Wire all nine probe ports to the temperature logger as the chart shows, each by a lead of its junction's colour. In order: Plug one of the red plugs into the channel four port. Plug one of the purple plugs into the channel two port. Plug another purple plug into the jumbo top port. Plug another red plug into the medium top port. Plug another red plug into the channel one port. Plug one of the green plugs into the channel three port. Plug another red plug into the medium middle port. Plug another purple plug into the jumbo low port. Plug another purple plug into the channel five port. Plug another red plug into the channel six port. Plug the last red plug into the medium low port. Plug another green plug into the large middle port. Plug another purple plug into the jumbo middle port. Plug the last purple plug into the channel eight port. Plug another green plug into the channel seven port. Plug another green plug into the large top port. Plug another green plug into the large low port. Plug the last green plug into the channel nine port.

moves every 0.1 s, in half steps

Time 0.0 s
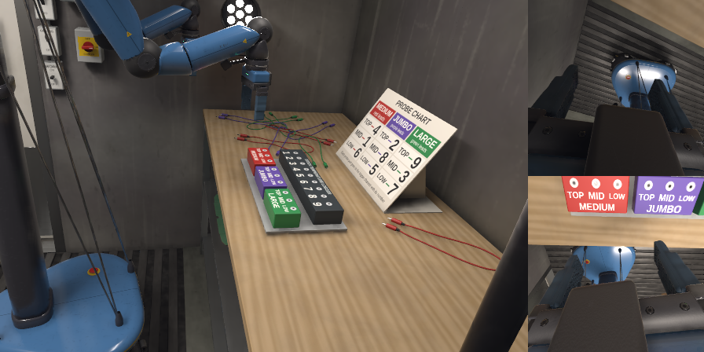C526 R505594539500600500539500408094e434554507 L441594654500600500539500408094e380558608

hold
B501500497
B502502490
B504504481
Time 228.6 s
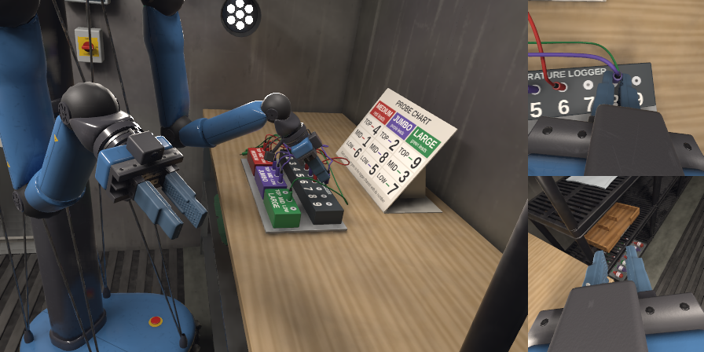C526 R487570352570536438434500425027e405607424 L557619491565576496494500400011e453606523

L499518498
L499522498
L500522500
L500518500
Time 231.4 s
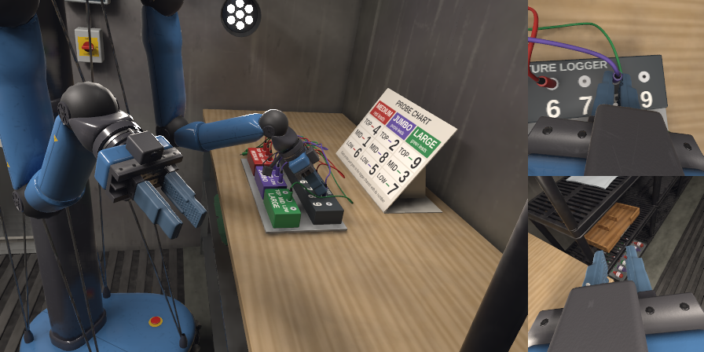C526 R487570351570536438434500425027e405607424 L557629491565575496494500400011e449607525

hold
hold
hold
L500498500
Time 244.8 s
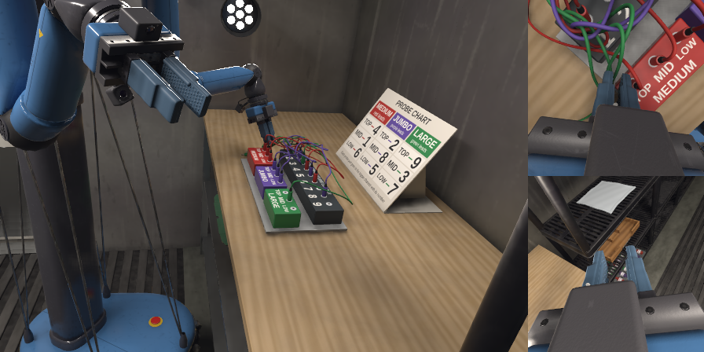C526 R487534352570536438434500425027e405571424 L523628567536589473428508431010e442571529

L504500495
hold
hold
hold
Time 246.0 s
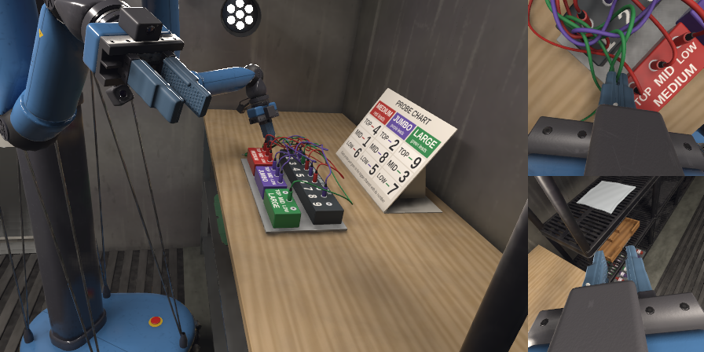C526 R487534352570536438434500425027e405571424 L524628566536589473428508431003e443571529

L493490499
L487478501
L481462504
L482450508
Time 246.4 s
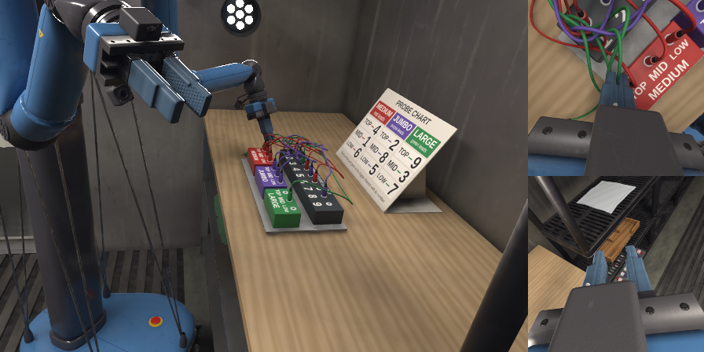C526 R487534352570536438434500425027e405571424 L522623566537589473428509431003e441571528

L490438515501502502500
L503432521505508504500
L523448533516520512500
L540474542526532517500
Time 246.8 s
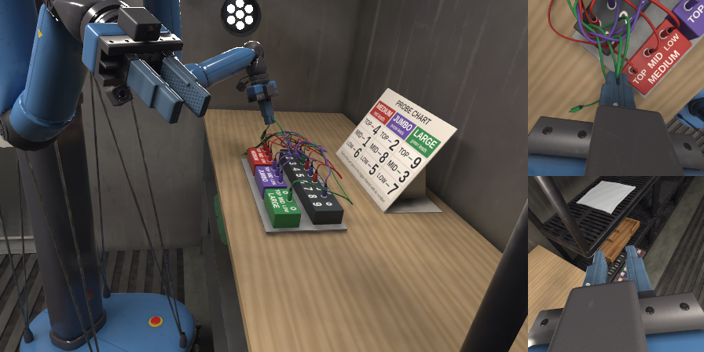C526 R487534351570536438434500425027e405571424 L522610571531592476423510437003e446571532

L546504541531540522500
L543528535534544524500
L534544527536544523500
L523554521535542521500
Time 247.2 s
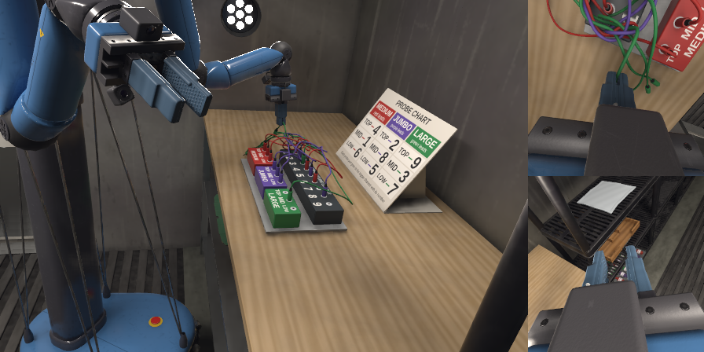C526 R487534352570536438434500425027e405571424 L532615579509599494406506467003e460569540

L514562517530534517500
L510566513523526512500
L505562509513514506500
L502554508
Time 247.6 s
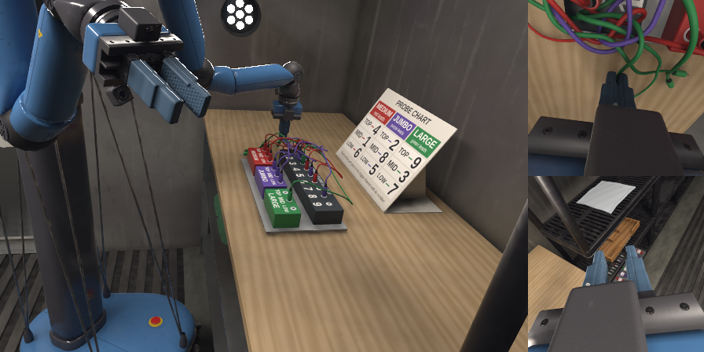C526 R487534351570537438434500425027e405571424 L534628582499600510401500487003e464568540

L501540506
L499528503500500500500
L498514501
hold
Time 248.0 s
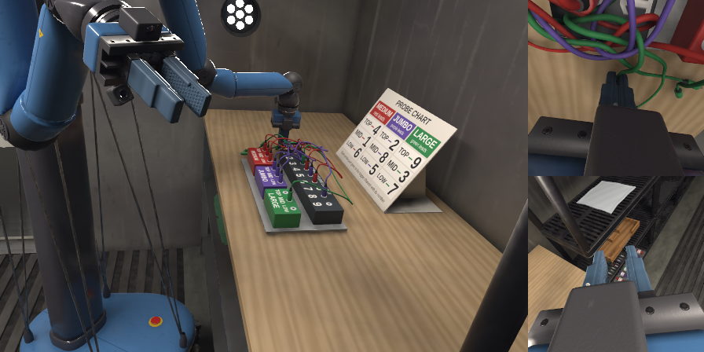C526 R487534352570536438434500425027e405571424 L534636583498599510401500488003e464567540

hold
hold
L498500501500500500521
hold
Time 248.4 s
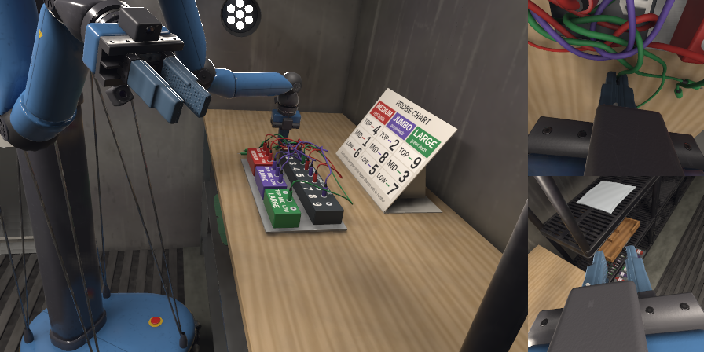C526 R487534351570536438434500425027e405571424 L534636583499599510401500488003e464567540

hold
hold
hold
hold
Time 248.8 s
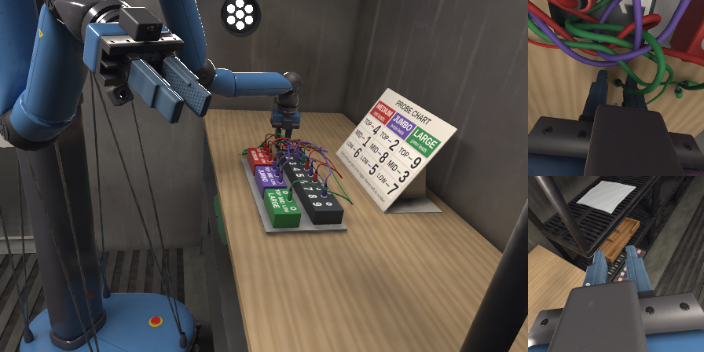C526 R487534352570536438434500425027e405571424 L534636583499599510401500488024e464567540

hold
L500500504
L500500509
L499500514
L496500518
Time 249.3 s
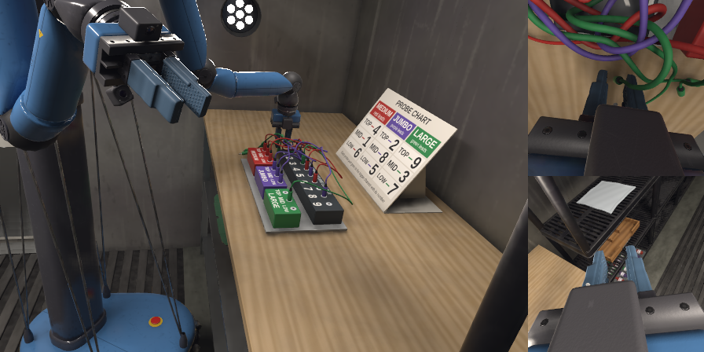C526 R487534352570536438434500425027e405571424 L534636585499599510401500488024e465567541

L498500513
hold
hold
L500498500
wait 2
L500498500
hold
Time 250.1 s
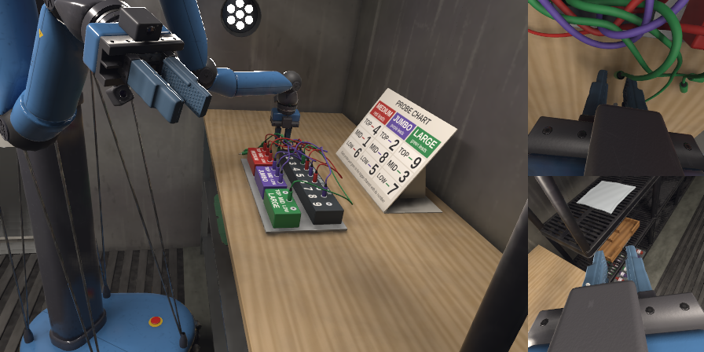C526 R487534352570536438434500425027e405571424 L534636586499599510401500488024e465567542

hold
L496502498487508498500
L494506497476516498500
L493510504478514498500
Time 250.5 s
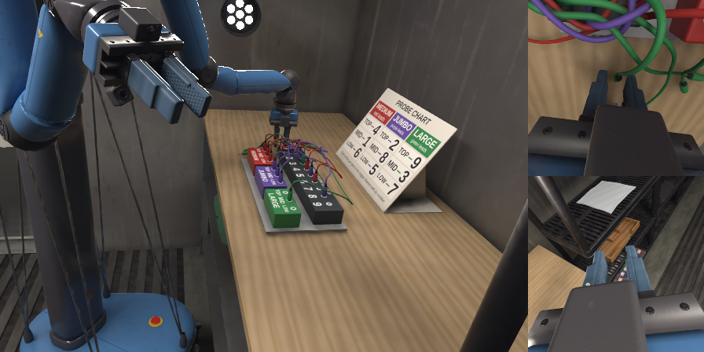C526 R487534351570536438434500425027e405571424 L533636586500600501400500494024e466567543

L496514509485508497500
L496516509
L499512510498502501500
L499508507
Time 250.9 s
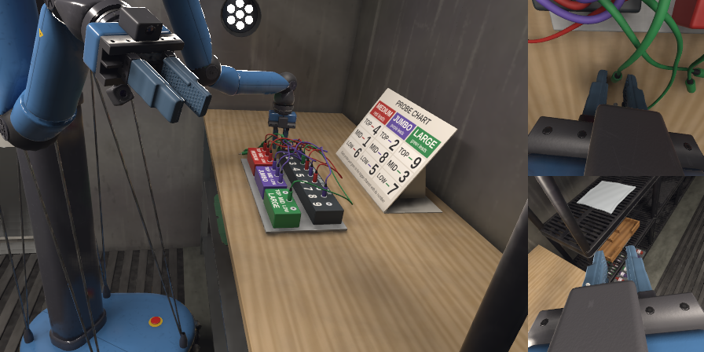C526 R487534352570536438434500425027e405571424 L532640588500600494400500498024e468565546

L499504503500500500500
hold
hold
L500500500500500500477
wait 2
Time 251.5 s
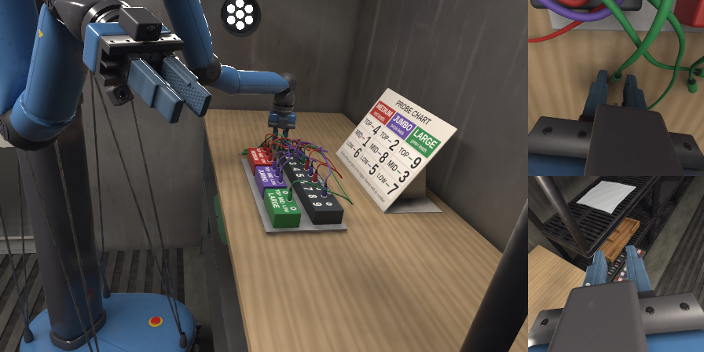C526 R487534352570536438434500425027e405571424 L532640588500600494400500498024e468565547

hold
hold
hold
hold
hold
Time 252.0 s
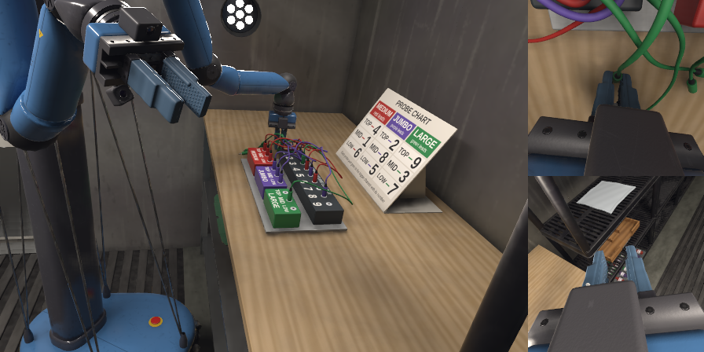C526 R487534352570536438434500425027e405571424 L532640588500600494400500498011e468565547

L498482501
L500462500
L499446498502494499500
L500436496504486500500
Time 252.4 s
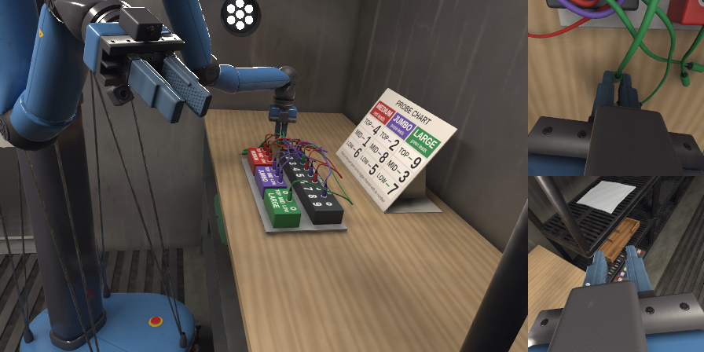C526 R487534352570536438434500425027e405571424 L532635588501600495400501497011e466566546

L504424491508478498500
L506414483510472497500
L509412467510464494500
L514414455513458490500
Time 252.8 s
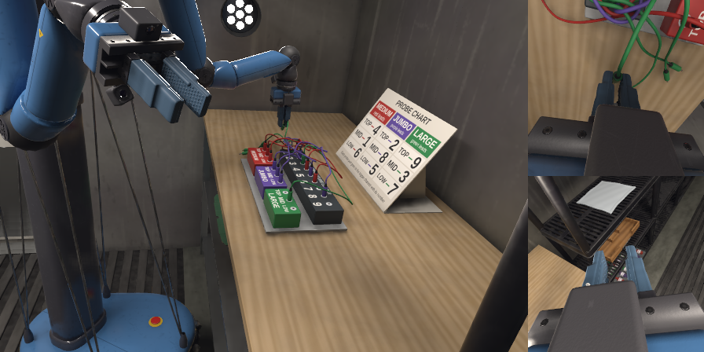C526 R487534352570536438434500425027e405571424 L534615584505600503403505475011e463568541

L517424440511454487500
L520434429509452483500
L524450420509450479500
L524464413504450475500
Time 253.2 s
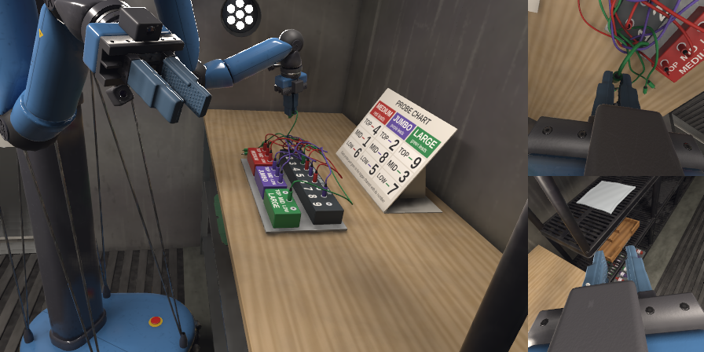C526 R487534352570536438434500425027e405571424 L538600569514598515420520444011e459569535

L525476410499452470500
L527484409496452468500
L527490409493452467500
L526494407487456466500
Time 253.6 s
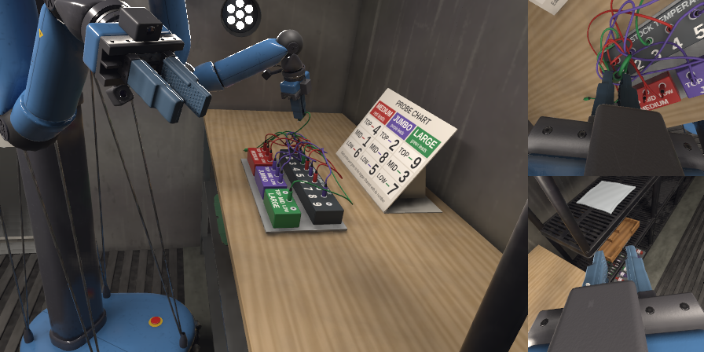C526 R487534352570536438434500425027e405571424 L543596552527594521448533421011e452570529

L526500407483458466500
L526506407480460465500
L525512406476464465500
L522520405474466466500
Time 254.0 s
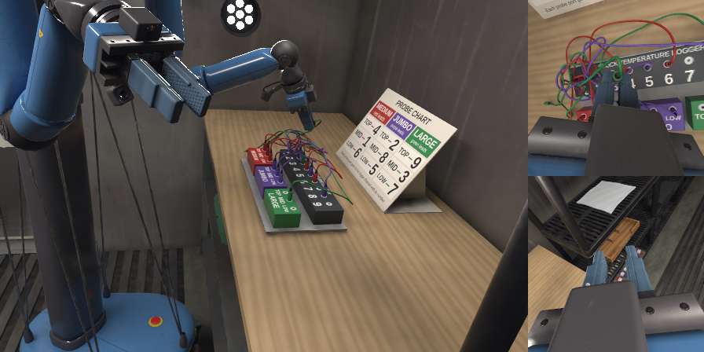C526 R487534352570536438434500425027e405571424 L549598528546586521488529405011e446571528

L524530408472470470500
L522538414472474475500
L517546424474478478500
L513550438478484482500
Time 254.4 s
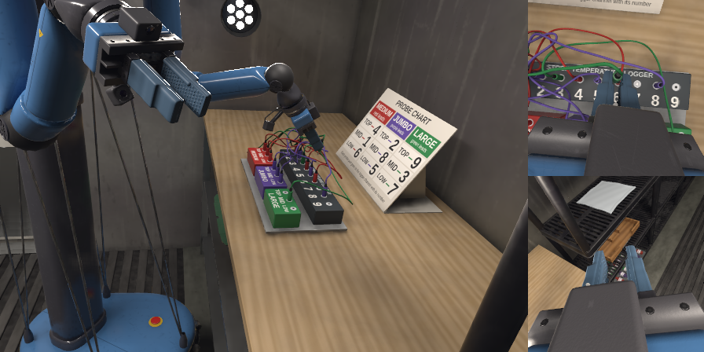C526 R487534352570536438434500425027e405571424 L553606510559579516513510401011e445571527

L510550453484490488500
L508546466489494493500
L505540476
L502532483499500498500
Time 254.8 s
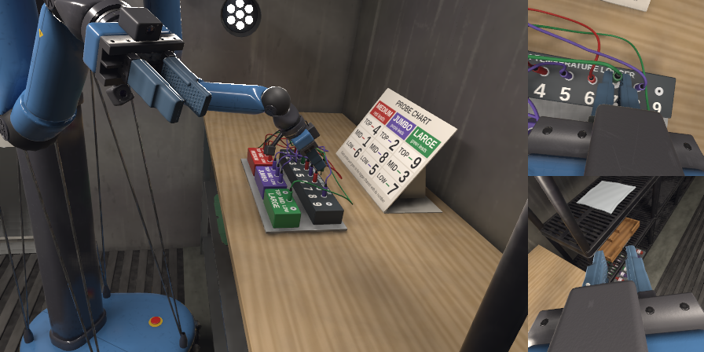C526 R487534352570536438434500425027e405571424 L555616502563577513519500402011e445571527

L500516491
hold
hold
hold
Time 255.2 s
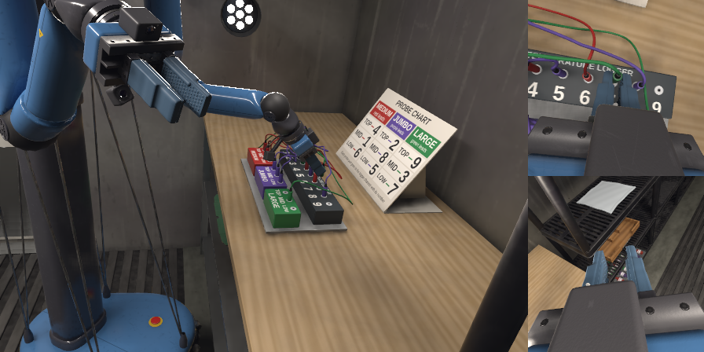C526 R487534352570536438434500425027e405571424 L555619501563576512519500402011e445571527

L502510499
L502520499
L502524499
L502522499
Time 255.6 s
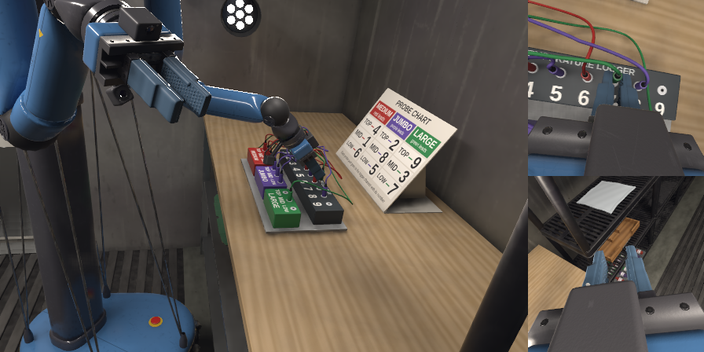C526 R487534352570536438434500425027e405571424 L555622501563576513519500402011e446571526

L500518500
L499514498
L499512498
L500510500
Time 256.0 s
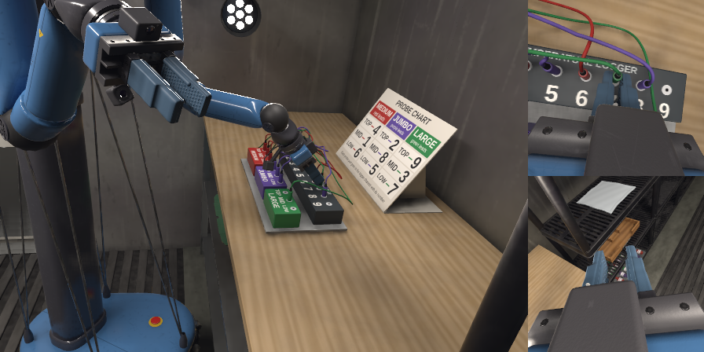C526 R487534352570536438434500425027e405571424 L555626501563576513519500402011e446571526

hold
hold
L502504499
hold
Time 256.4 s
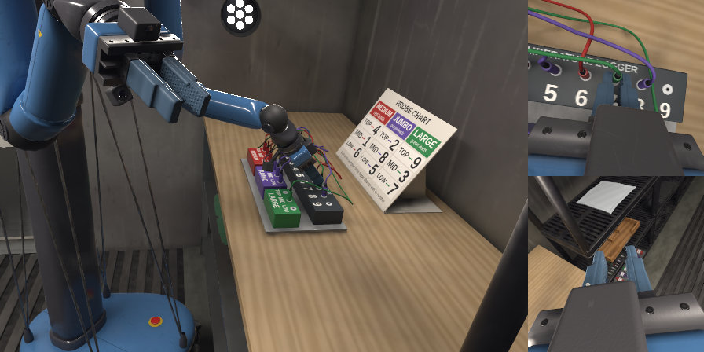C526 R487534351570536438434500425027e405571424 L555626500563576512519500402011e446571526

L502504499
L500510500
L498518501501502502500
L495528503501502506500
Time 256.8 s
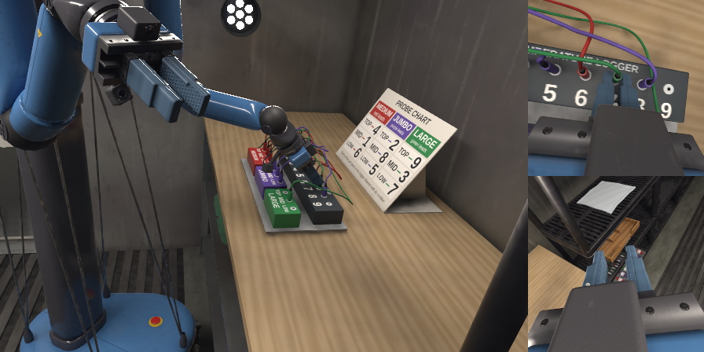C526 R486534352570536438434500425027e405571424 L555627500564576512519500402011e446571526

L491532505500500509500
L490534506501500511500
L490528506
hold
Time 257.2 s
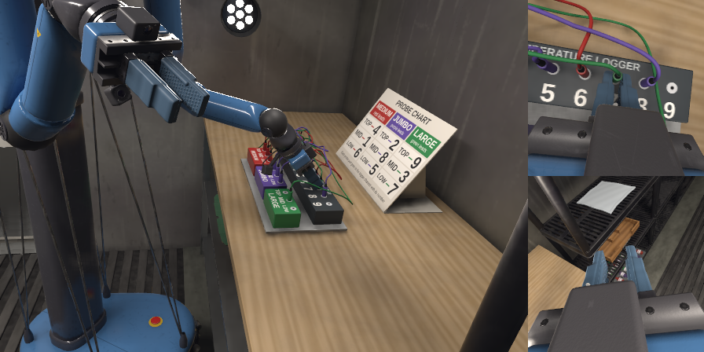C526 R486534351570536438434500425027e405571424 L555629500563576512518500402011e447571526

L490526506
L495516503501498506500
L501506502499498503500
L503504501
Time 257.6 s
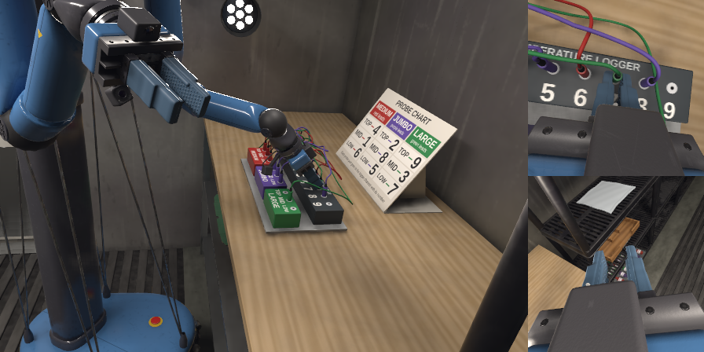C526 R487534351570536438434500425027e405571424 L555629500563576512519501402011e446571526

L503504501500500500500
hold
hold
L502500499
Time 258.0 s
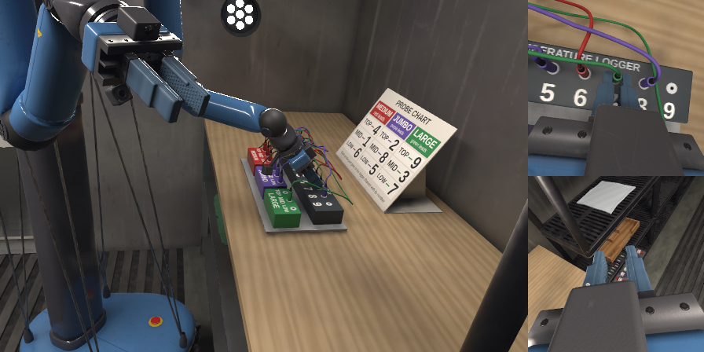C526 R486534352570536438434500425027e405571424 L555629500564576512519500402011e446571526

hold
hold
hold
hold
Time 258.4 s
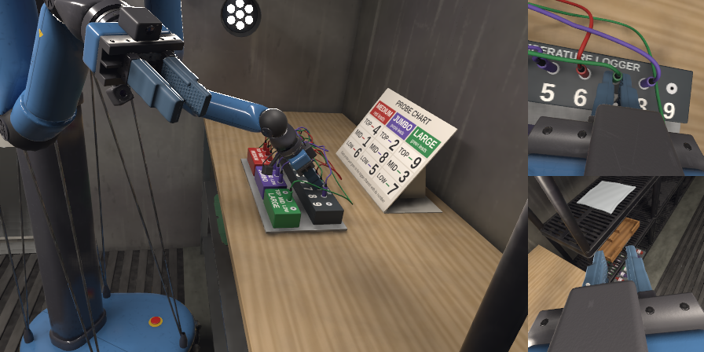C526 R487534352570536438434500425027e405571424 L555629500563576512519500402011e446571526

L500500500
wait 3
L500500500500500500516
hold
hold
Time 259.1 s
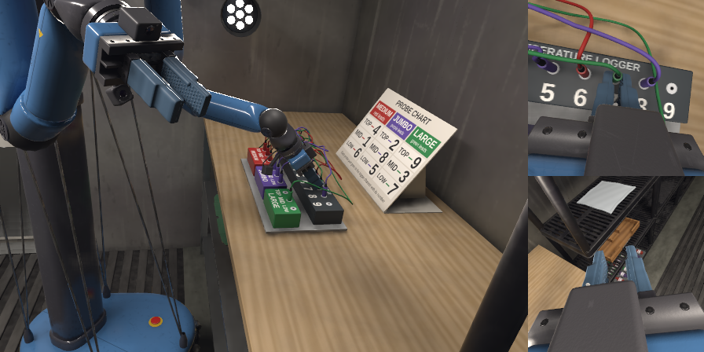C526 R487534352570536438434500425027e405571424 L555629500563576512519500402011e446571526

hold
hold
hold
L495492498
